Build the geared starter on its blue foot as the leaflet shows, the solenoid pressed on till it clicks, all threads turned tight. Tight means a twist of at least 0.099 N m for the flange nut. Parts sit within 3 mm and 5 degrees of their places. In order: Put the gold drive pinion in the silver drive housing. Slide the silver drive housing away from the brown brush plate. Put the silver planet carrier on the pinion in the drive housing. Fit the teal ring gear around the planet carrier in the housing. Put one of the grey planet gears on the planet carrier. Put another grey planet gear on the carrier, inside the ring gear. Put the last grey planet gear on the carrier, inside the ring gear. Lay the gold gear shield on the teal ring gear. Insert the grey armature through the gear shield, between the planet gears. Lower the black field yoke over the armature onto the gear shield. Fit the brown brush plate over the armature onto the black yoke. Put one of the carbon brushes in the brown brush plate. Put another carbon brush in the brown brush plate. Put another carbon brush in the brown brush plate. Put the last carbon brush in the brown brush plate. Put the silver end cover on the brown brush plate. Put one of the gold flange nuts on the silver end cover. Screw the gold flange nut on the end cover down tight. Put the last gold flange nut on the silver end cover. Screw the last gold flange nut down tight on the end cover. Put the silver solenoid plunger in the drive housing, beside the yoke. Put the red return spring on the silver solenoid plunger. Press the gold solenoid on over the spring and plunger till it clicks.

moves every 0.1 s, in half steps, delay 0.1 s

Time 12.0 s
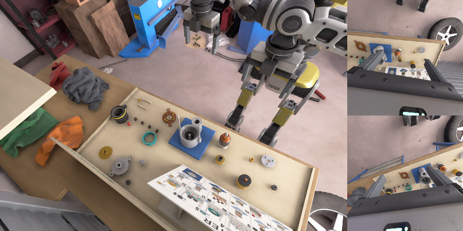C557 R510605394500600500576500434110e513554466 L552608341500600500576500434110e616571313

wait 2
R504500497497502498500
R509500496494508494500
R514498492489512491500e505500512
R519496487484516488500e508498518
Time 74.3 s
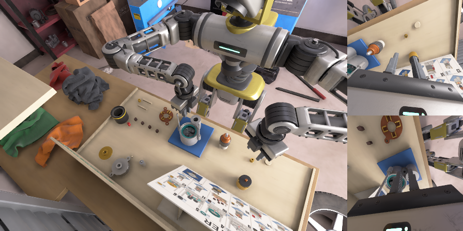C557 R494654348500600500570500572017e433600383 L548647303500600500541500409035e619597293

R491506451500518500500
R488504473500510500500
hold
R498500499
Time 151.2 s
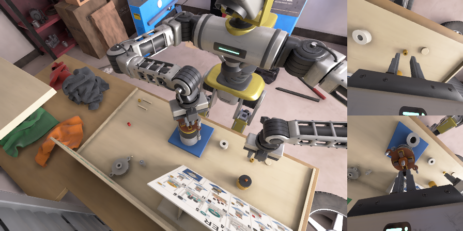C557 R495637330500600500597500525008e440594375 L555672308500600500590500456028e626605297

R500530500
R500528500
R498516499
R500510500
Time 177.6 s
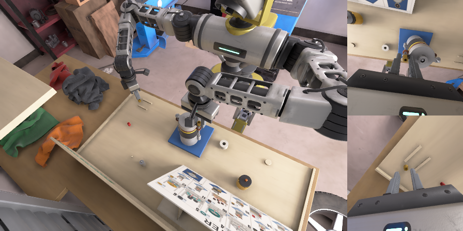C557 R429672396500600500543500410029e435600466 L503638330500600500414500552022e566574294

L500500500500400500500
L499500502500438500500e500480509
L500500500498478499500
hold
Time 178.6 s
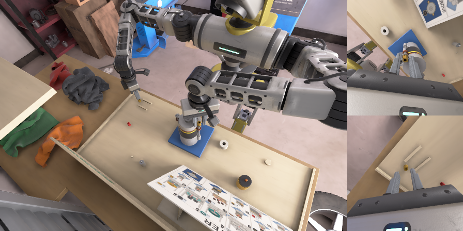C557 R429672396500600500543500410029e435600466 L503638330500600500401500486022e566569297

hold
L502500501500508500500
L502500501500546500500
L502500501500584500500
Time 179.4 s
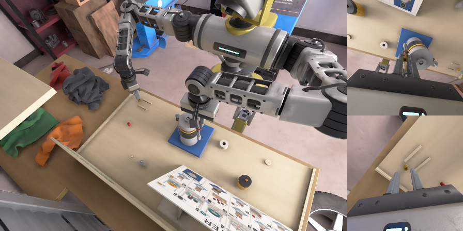C557 R429672396500600500543500410029e435600466 L503638330500600500417500555012e565574294

L502500501501608498500
L502500501501606498500
L503500499500606500500e499514497
L503500499500608500500
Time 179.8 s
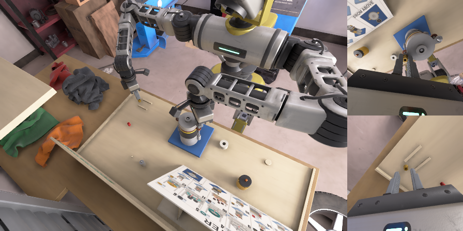C557 R429672396500600500543500410029e435600466 L503638330500600500492500600012e565580293

L503500499501606498500
L503500499501606498500
L503500499500606500500
L503500499498606499500
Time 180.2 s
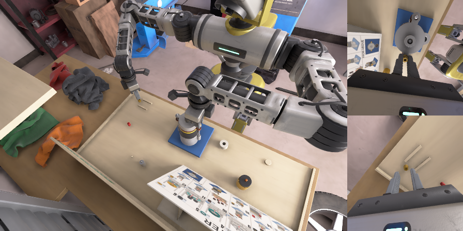C557 R429672396500600500543500410029e435600466 L503638330500600500559500581012e565583292

L503500499498606499500e499510497
L501500498500608500500
L501500498500608500500
L501500498498606499500
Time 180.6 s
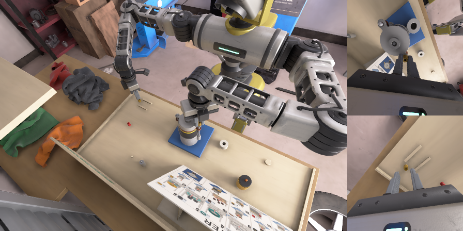C557 R429672396500600500543500410029e435600466 L503638330500600500600500503012e564587291

L501500498498606499500
L501500498500606500500
L501500498500606500500e497506501
L501500498500606500500
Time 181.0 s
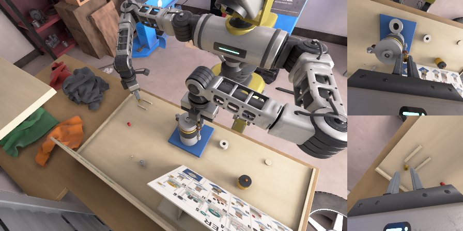C557 R429672397500600500543500410029e435600466 L503638330500600500572500431012e564590291

L501500498500606500500
L500500500500606500500
L500500500500608500500
L500500500500600500500
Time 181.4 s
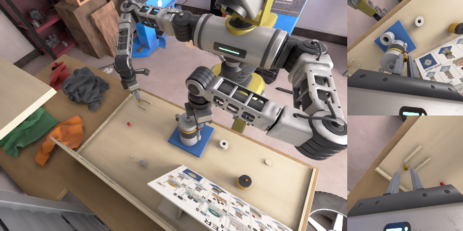C557 R429672396500600500543500410029e435600466 L503638330500600500500500400012e564592291

L500500500500562500500
L500500500500522500500
hold
hold
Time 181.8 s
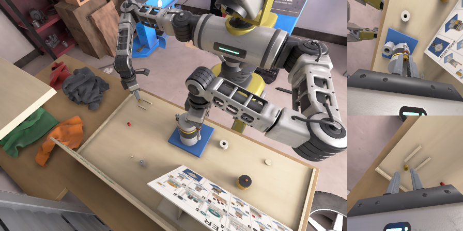C557 R429672396500600500543500410029e435600466 L503638330500600500463500407012e563593291

L500500500500500500510
hold
hold
hold
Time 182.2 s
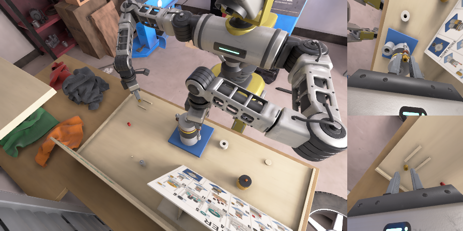C557 R429672396500600500543500410029e435600466 L503638330500600500463500407022e563593291

L500500500500476500500
L500500500500432500500
L500500500500404500500e502486501
L500500500500396500500
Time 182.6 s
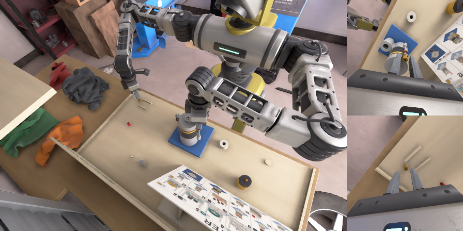C557 R429672396500600500543500410029e435600466 L503639330500600500495500400022e563593291

L500500500500394500500
L500500500500392500500
L500500500500392500500e504486500
L500500500500394500500
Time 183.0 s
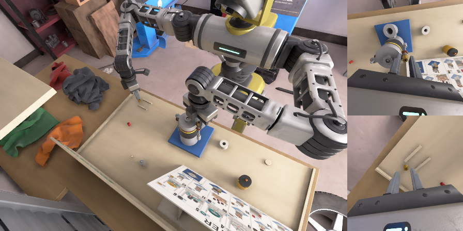C557 R429672396500600500543500410029e435600466 L503638330500600500569500427022e564590291

L500500500500394500500
L500498500500392500500
L500500500500392500500e503482502
L500500500500394500500
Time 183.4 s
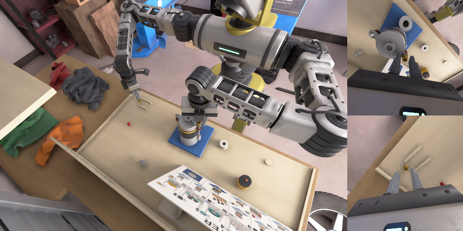C557 R429672396500600500543500410029e435600466 L503638330500600500600500509022e564586291

L500500500500394500500
L500500500500394500500
L500500500500394500500
L500500500500392500500
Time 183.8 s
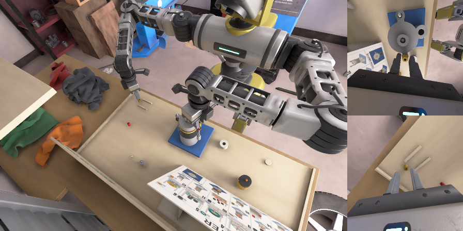C557 R429672396500600500543500410029e435600466 L503638330500600500563500578022e565583292

L500500500499392502500e504478505
L500500500499394502500
L500500500500394500500
L500500500500394500500
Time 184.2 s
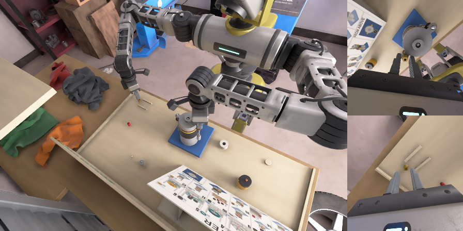C557 R429672397500600500543500410029e435600466 L503638330500600500487500599022e565579293

L500500500500394500500
L500500500500394500500e501476507
L500500500500392500500
L500498500500392500500
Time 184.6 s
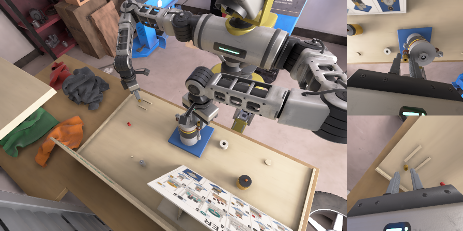C557 R429671396500600500543500410029e435600466 L503638330500600500419500559022e565575294

L500500500500394500500
L500500500500394500500
L500500500500418500500
L500500500500460500500
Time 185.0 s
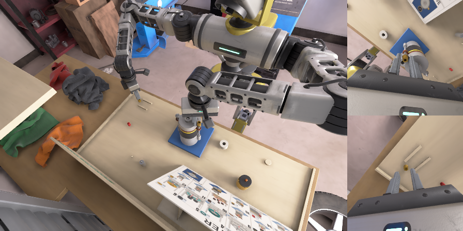C557 R429672396500600500543500410029e435600466 L503638330500600500400500495022e566572295

hold
hold
L500500500500500500478
hold
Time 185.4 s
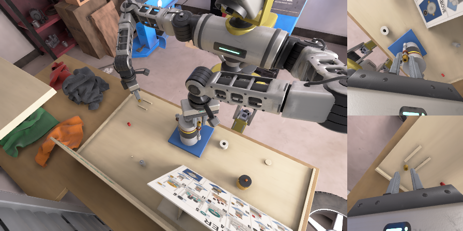C557 R429672396500600500543500410029e435600466 L503638330500600500401500485012e566571296

hold
hold
L502500501500508500500
L502500501500546500500
L502500501500586500500
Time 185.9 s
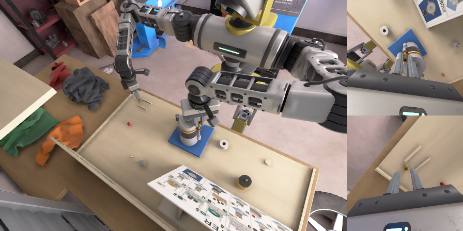C557 R429672396500600500543500410029e435600466 L503638330500600500401500487012e566571296

L502500501500604500500e498516495
L502500501500608500500
L502500501500608500500
L502500501500608500500
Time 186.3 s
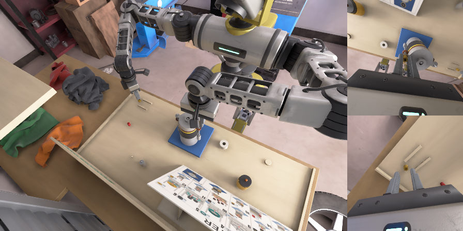C557 R429672396500600500543500410029e435600466 L503638330500600500422500563012e565576294

L502500501500608500500
L502500501500608500500
L503500499500608500500
L503500499500608500500
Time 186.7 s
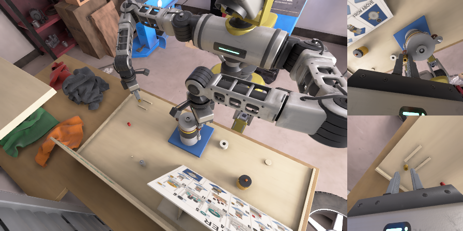C557 R429672396500600500543500410029e435600466 L503638330500600500492500600012e565581292

L503500499500608500500e499512497
L503500499498608499500
L503500499498608499500
L503500499500608500500
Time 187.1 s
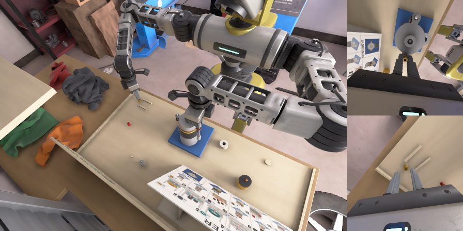C557 R429672396500600500543500410029e435600466 L503639330500600500558500581012e565583292

L503500499500608500500
L501500498500606500500
L501500498500606500500
L501500498498608499500e498508499
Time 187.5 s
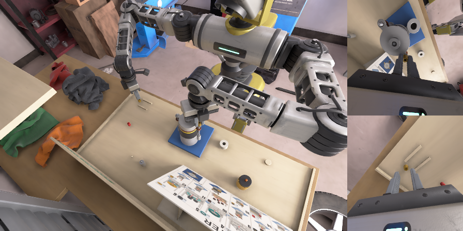C557 R429672396500600500543500410029e435600466 L503639330500600500599500514012e564587291

L501500498498608499500
L501500498500606500500
L501500498500606500500
L501500498498606499500
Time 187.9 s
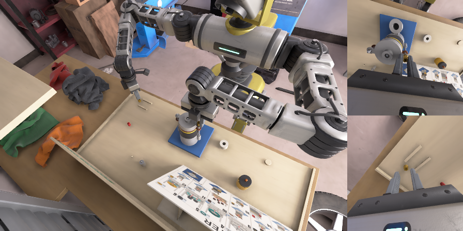C557 R429672396500600500543500410029e435600466 L503639330500600500579501438012e564589291

L501500498498606499500
L500500500500608500500
L500500500500608500500e497504501
L500500500500600500500
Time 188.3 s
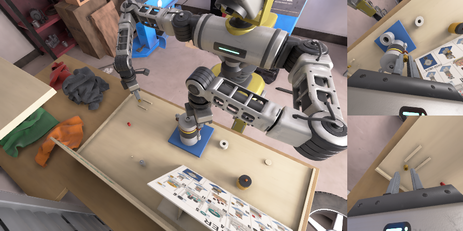C557 R429672396500600500543500410029e435600466 L503639330500600500500500400012e564592291

L500500500500562500500
hold
hold
L500500500500500500500
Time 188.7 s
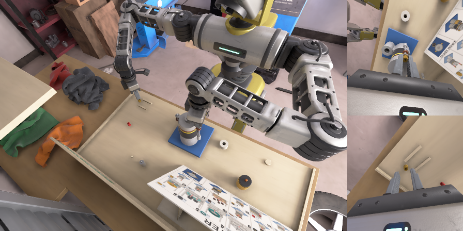C557 R429672396500600500543500410029e435600466 L503639330500600500463500407012e564593291

L500500500500500500510
hold
hold
hold
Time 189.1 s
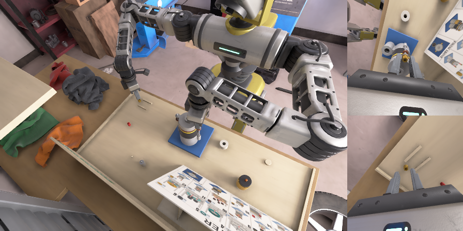C557 R429672396500600500543500410029e435600466 L503639330500600500463500407022e563593291

L500500500500494500500
L500500500500456500500
L500500500500414500500
L500500500500396500500
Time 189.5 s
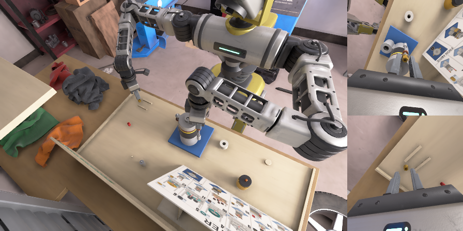C557 R429672396500600500543500410029e435600466 L503639330500600500485500401022e564593291

L500500500500394500500
L500500500500394500500
L500500500500394500500e501482503
L500500500500394500500
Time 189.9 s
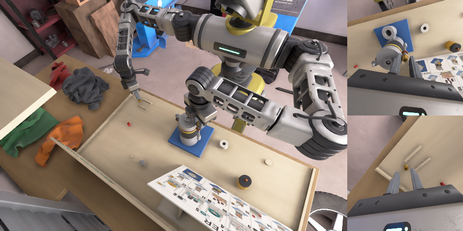C557 R429672396500600500543500410029e435600466 L503639330500600500568500427022e564590291

L500500500500392500500
L500500500500392500500
L500500500500394500500
L500500500500394500500
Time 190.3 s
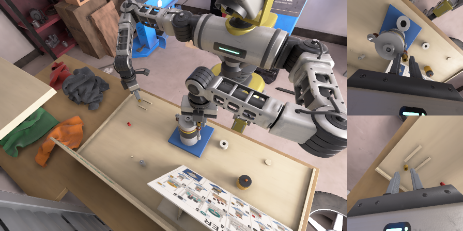C557 R429672396500600500543500410029e435600466 L503639330500600500599500489022e564588291

L500500500500394500500e503482502
L500500500500394500500
L500500500500392500500
L500498500500392500500
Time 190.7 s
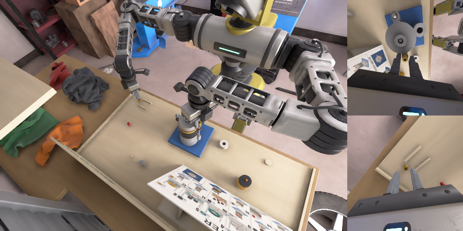C557 R429672396500600500543500410029e435600466 L503639330500600500570500571022e565584292

L500500500499394502500
L500500500499394502500e504480505
L500500500500394500500
L500500500500394500500
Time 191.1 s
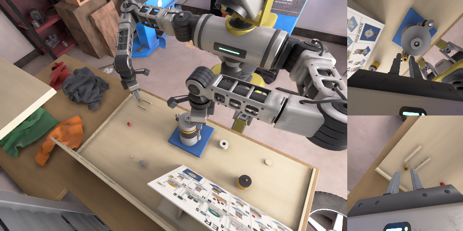C557 R429672396500600500543500410029e435600466 L503639330500600500497500600022e565580293

L500500500500394500500
L500500500500392500500
L500500500500392500500e501476507
L500500500500394500500
